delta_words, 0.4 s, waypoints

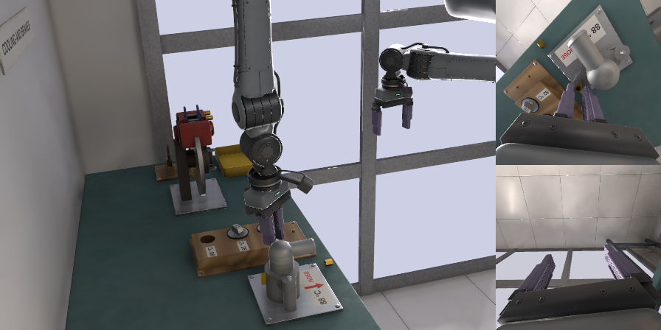R 391 574 1549, 0 100 0, -93 0 -38, 94. L 12 598 1000, 7 100 2, -60 5 -80, 19. Base. Camera 715, -3 40 92, 100 7 0

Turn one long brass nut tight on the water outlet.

R right 0 L right 2 down 11 away 1 tipnear 2 ccw 19 tipleft 4 B500500500
